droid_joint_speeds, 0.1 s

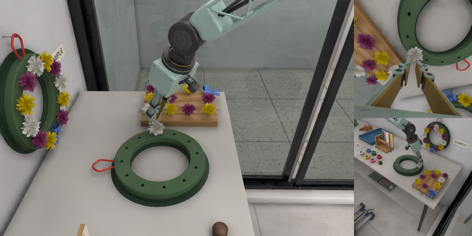R joints 31 44 83 -5 29 10, 904 -531 86, 33 -24 -91, 59 81 0, 18. Torso joints 55. Base. Camera 812 238 655, 2 -80 -61, -100 -2 -1

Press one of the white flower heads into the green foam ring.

[0.13, 0.13, -0.40, 0.01, 0.28, 0.02, 0.67, 0.000, 0.000, 0.000, 0.00]
